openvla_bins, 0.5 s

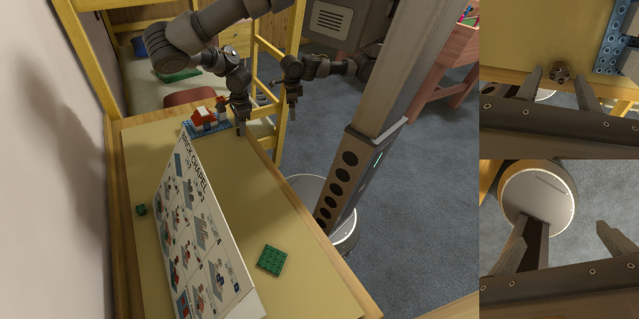R 242 -225 1107, 19 68 71, 14 -73 67, 110. L 1 -128 989, 1 70 72, -34 -67 66, 51. Base. Camera 665, -1 -69 -72

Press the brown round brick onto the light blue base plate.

128 128 128 128 128 128 255 128 135 135 129 127 129 117 128 128 128
